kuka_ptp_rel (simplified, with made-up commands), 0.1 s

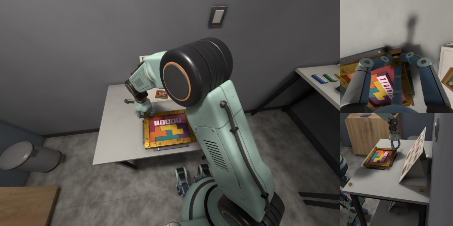R joints -33 34 92 -7 45 83, 431 296 49, 0 1 -100, 70 -71 0, 19, tips 0 -18 146, 17 6 146, -12 11 145. Torso joints 203. Base. Camera 45 201 656, 52 -7 -85, -14 -99 0

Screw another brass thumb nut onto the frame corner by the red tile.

PTP_REL {A1 0.00, A2 -0.05, A3 0.02, A4 0.01, A5 0.02, A6 1.36}
GRIP(16.9)
SET_index({index_x 0.0, index_y 1.0, index_z 0.0})
